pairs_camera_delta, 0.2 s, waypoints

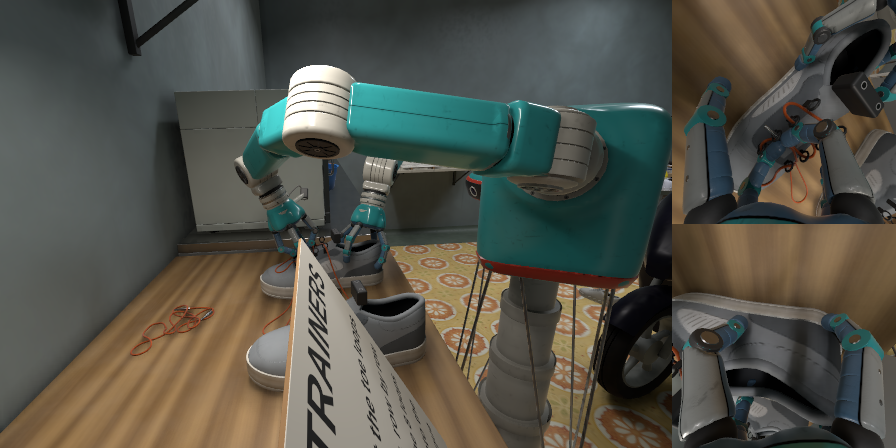R 54 82 759, -23 97 -1, 81 19 -56, 91, tips 0 -57 123, 59 0 123, 0 48 123, -54 0 123. L -69 62 738, 45 84 30, 88 -48 5, 0, tips 0 5 111, 75 0 122, 0 -7 111, -75 0 122. Base. Camera 364, -3 -95 -30

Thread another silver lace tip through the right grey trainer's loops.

R: position x=+1 y=+1 z=+0 rotation rx=-0.2 ry=-0.2 rz=-0.4 grip=-15 thumb thumb_x=+0 thumb_y=+36 thumb_z=-5 index index_x=-44 index_y=-13 index_z=-6 middle middle_x=-7 middle_y=-33 middle_z=-9 ring ring_x=+48 ring_y=-12 ring_z=-13 | L: position x=+0 y=+0 z=+0 rotation rx=+0.2 ry=-0.3 rz=-0.1 thumb thumb_x=+0 thumb_y=-9 thumb_z=-8 index index_x=+0 index_y=+0 index_z=+0 middle middle_x=+0 middle_y=+15 middle_z=-14 ring ring_x=-1 ring_y=+0 ring_z=+0 | base forward=+0 left=+0 turn_left=+0.0
